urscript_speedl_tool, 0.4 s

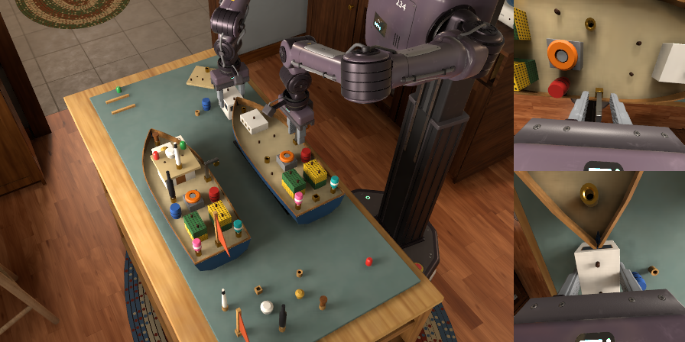R -94 1085 1268, 0 100 0, -90 0 -43, 58. L 99 1021 1042, 6 100 3, -49 0 87, 36. Base. Camera 1135, -1 75 66, 100 1 0

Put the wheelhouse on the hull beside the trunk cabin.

speedl(in_tool([0.002, 0.002, -0.139, 0.00, 0.00, 0.00]), a=5) # right
rq_move(142) # right
speedl(in_tool([-0.004, -0.005, -0.121, 0.00, 0.03, 0.00]), a=5) # left
rq_move(171) # left
set_base([0.000, 0.000, 0.000])
